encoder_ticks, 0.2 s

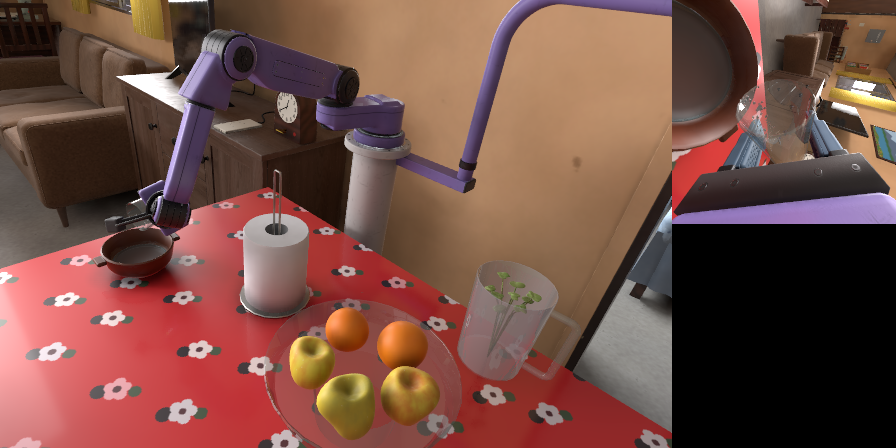R joints 14 -21 70 87 -61 76 -132, 487 -178 111, -25 -88 -41, 22 -46 86, 60. Camera 792 610 560, -64 -58 -51, -71 70 9
2211,1814,2841,3039,1357,2913,550,60

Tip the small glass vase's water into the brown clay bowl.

2236,1787,2789,3126,1330,2835,675,44
